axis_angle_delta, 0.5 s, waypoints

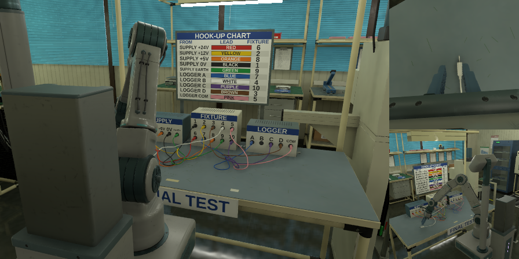R 510 332 61, 23 45 -86, 89 -46 0, 28. Base. Camera -499 -311 466, 93 26 -28, 27 -96 0

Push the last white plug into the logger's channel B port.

position: 1.1 -0.4 -4.4; rotation: -0.01 0.03 -1.00 1.7
base: 0.0 0.0 0.0
